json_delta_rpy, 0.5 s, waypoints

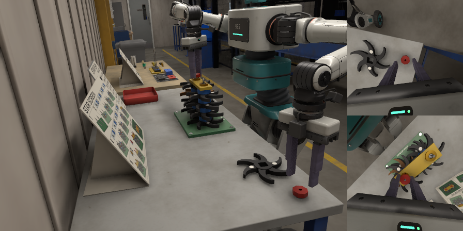R 340 -16 1010, 0 0 -100, 77 64 0, 34. L 250 630 860, 0 0 -100, -34 94 0, 52. Base. Camera 657 1160 1272, -16 -92 -35, -98 20 -8

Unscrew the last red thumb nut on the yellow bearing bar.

{"right": {"position": {"x": 0.1, "y": 0.1, "z": -0.1}, "rotation": {"roll": 0.0, "pitch": 0.0, "yaw": 63.9}, "grip": 0.19}, "base": {"forward": -0.1, "left": 0.0, "turn_left": 0.0}}
